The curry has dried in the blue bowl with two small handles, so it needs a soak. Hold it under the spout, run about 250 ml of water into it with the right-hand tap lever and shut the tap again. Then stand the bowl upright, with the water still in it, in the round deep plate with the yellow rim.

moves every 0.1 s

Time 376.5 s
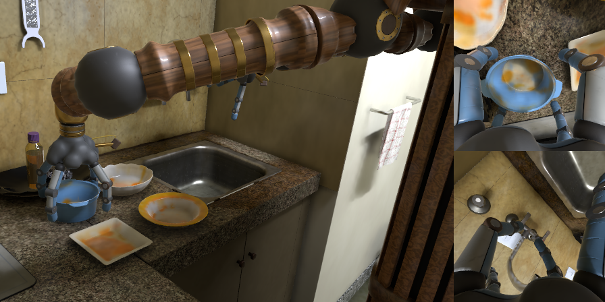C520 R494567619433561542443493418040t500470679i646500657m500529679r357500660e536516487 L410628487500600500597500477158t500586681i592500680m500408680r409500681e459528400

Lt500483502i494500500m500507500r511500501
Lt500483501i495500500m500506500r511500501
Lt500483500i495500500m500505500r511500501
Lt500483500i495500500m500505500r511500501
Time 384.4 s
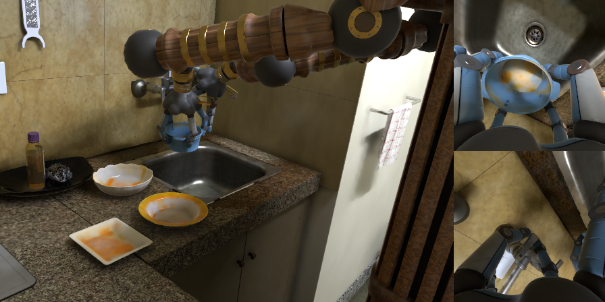C520 R469588638433562542450504414006t500490679i650500653m499515680r360500661e533531506 L469613590503598517558512419113t500550678i582500679m500418678r449497679e459527475

R508496506507493495500m502494497
R508495506508493496500t500499500i503500496m502490495
R508494505508493495500i504500496
R507493505508493495500i504500496m500490495
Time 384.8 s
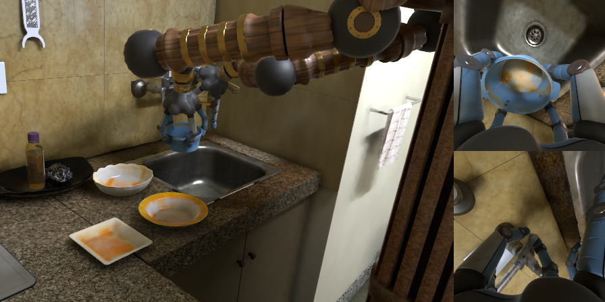C520 R471587640433562542460518410006t500488679i649500655m501514680r360500661e535537508 L469613590503598517558512419113t500550678i582500679m500418678r449497679e459527475

R507493504508492495500m499490495
R506494502506494496500i503500497m497491495
R504496501m495493496
Rm495496497
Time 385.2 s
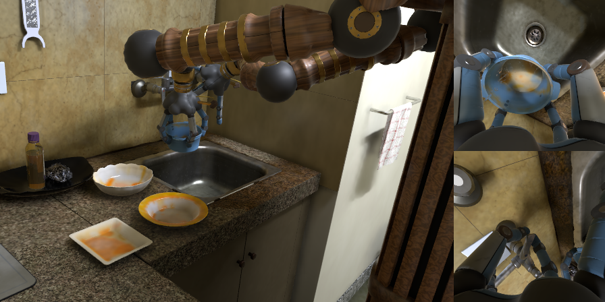C520 R472585641433562542469527409002t500488679i653500651m501510678r360500661e536540509 L469613590503598517558512419113t500550678i582500679m500418678r449497679e459527475

Rm495500499
Rm496502500
Rm498504501
R502498500m501504501
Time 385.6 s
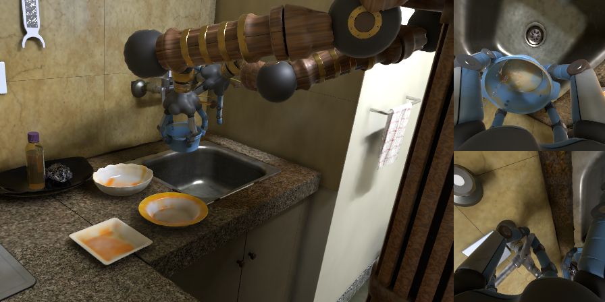C520 R472585641433562542469527409005t500488679i653500651m497513679r360500661e536540509 L469613590503598517558512419113t500550678i582500679m500418678r449497679e459527475

Rm504502501
Rm505500501
Rm502498500
hold
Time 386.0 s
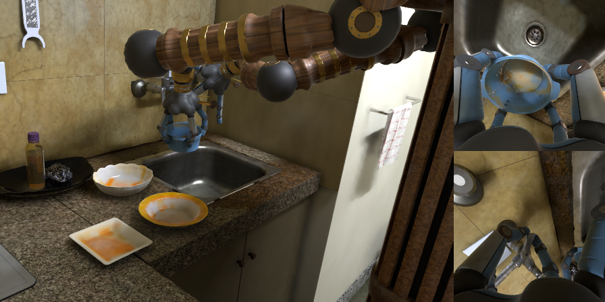C520 R472585641433562542469527409007t500488679i653500651m501514680r360500661e536540509 L469613590503598517558512419113t500550678i582500679m500418678r449497679e459527475

Rm499498499
hold
hold
hold
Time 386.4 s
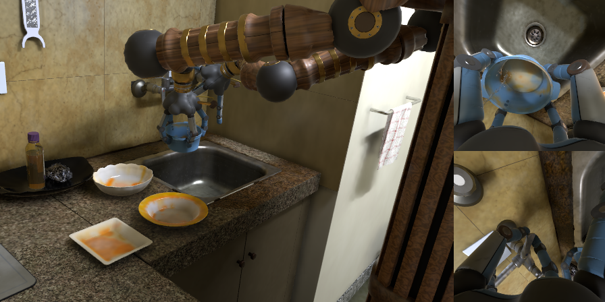C520 R472585641433562542469527409005t500488679i653500651m500513679r360500661e536540509 L469613590503598517558512419113t500550678i582500679m500418678r449497679e459527475

hold
hold
hold
hold
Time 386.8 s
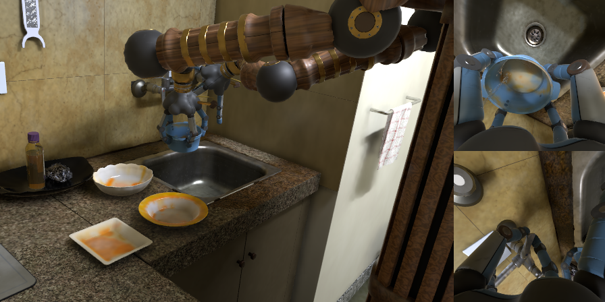C520 R472585641433562542469527409005t500488679i653500651m500513679r360500661e536540509 L469613590503598517558512419113t500550678i582500679m500418678r449498679e459527475

hold
hold
hold
hold
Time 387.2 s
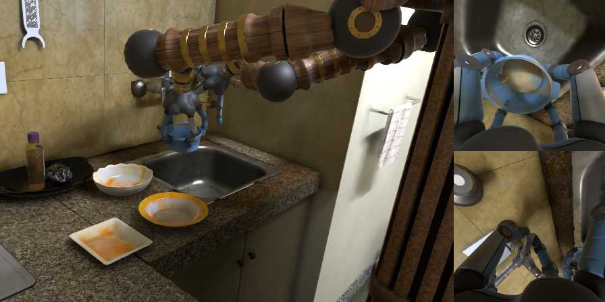C520 R472585641433562542469527409005t500488679i653500651m500513679r360500661e536540509 L469613590503598517558512419113t500550678i582500679m500418678r449498679e459527475

hold
hold
hold
hold
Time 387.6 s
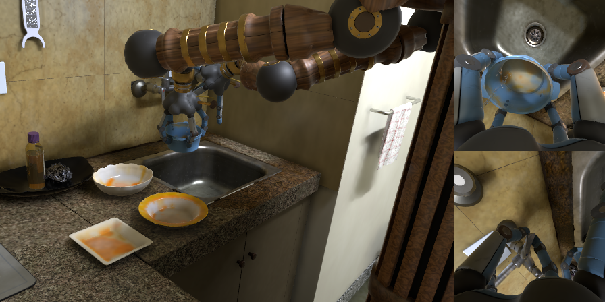C520 R472585641433562542469527409005t500488679i653500651m500513679r360500661e536540509 L469613590503598517558512419113t500550678i582500679m500418678r449498679e459527475

hold
hold
hold
hold
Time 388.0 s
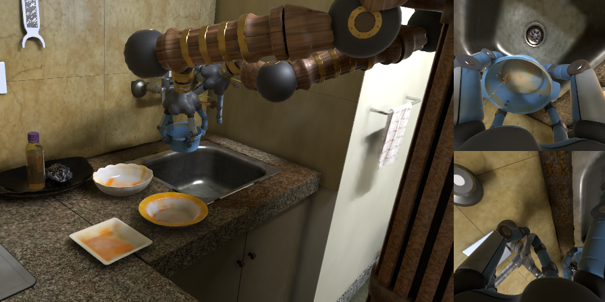C520 R472585641433562542469527409005t500488679i653500651m500513679r360500661e536540509 L469613590503598517558512419113t500550678i582500679m500418678r449498679e459527475

hold
hold
hold
hold
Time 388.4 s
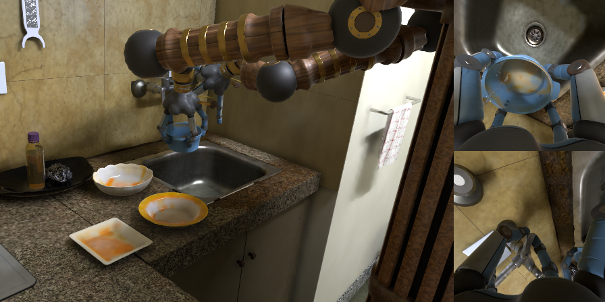C520 R472585641433562542469527409005t500488679i653500651m500513679r360500661e536540509 L469613590503598517558512419113t500550678i582500679m500418678r449498679e459527475

hold
hold
hold
hold
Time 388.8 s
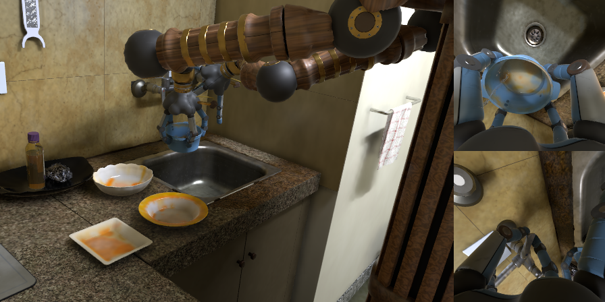C520 R472585641433562542469527409005t500488679i653500651m500513679r360500661e536540509 L469613590503598517558512419113t500550678i582500679m500418678r449498679e459527475

hold
hold
hold
hold
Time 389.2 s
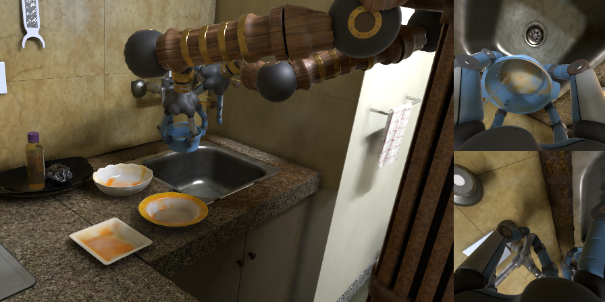C520 R472585641433562542469527409005t500488679i653500651m500513679r360500661e536540509 L469613590503598517558512419113t500550678i582500679m500418678r449498679e459527475

hold
hold
hold
hold
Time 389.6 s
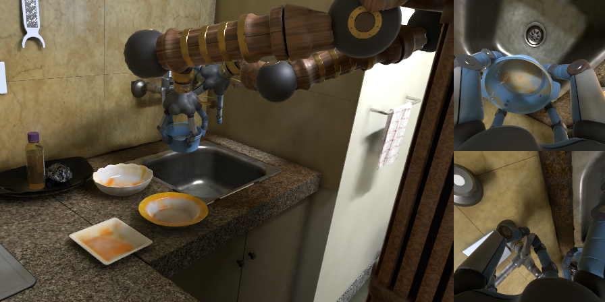C520 R472585641433562542469527409005t500488679i653500651m500513679r360500661e536540509 L469613590503598517558512419113t500550678i582500679m500418678r449498679e459527475

hold
hold
hold
hold
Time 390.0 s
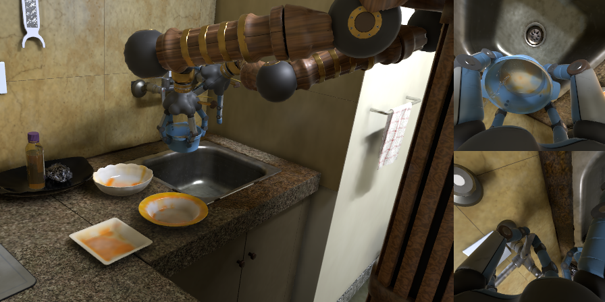C520 R472585641433562542469527409005t500488679i653500651m500513679r360500661e536540509 L469613590503598517558512419113t500550678i582500679m500418678r449498679e459527475

hold
hold
hold
hold
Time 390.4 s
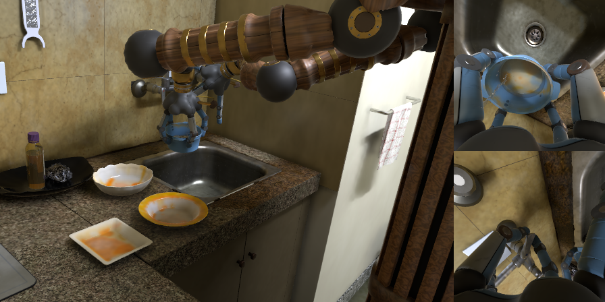C520 R472585641433562542469527409005t500488679i653500651m500513679r360500661e536540509 L469613590503599517558512419113t500550678i582500679m500418678r449498679e459527475

hold
R502500499
R500502498497503503500
R499503497493507505500
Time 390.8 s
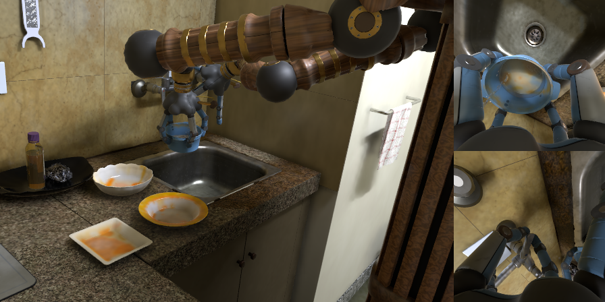C520 R472585641433562542468527409005t500488679i653500651m500513679r360500661e536540509 L469613590503599517558512419113t500550678i582500679m500418678r449498679e459527475

R498504495492508506500
R497504494492508506500t500501499
R497504494492507505500t500503498
R497503494492507505500t500506497
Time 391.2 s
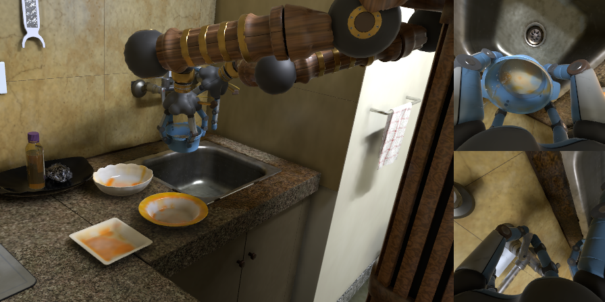C520 R470587639433561542454510412008t500485680i653500651m500513679r360500661e534534507 L469613590503599517558512419113t500550678i582500679m500418678r449498679e459527475

R497502493492507505500t500508496
R496501492492507505500t500510495
R496499492492508505500t500512494
R497498491493508505500t500513494
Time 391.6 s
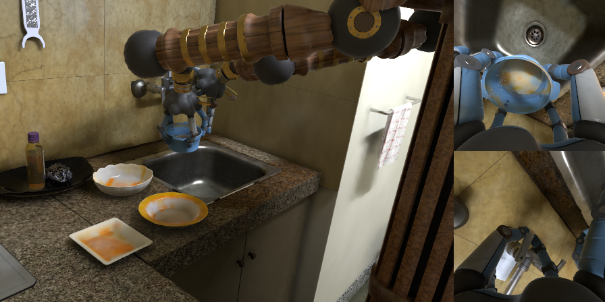C520 R468589637433562541445496417005t500488679i653500651m500513679r360500661e533528506 L469613590503599517558512419113t500550678i582500679m500418678r449498679e459527475

R497497492494506505500t500511494
R499497493495505504500t500508495
R500497495t500506496
Rt500505496
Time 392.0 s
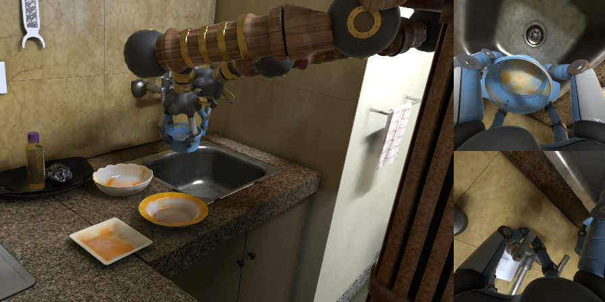C520 R467588636433561542439487422005t500489679i653500651m500513679r360500661e532524505 L469613590503599517558512419113t500550678i582500679m500418678r449498679e459527475

Rt500504496
Rt500504496
Rt500498500i493500507m500503500r497500499
Rt500492500m500508500 L502497495499500500500
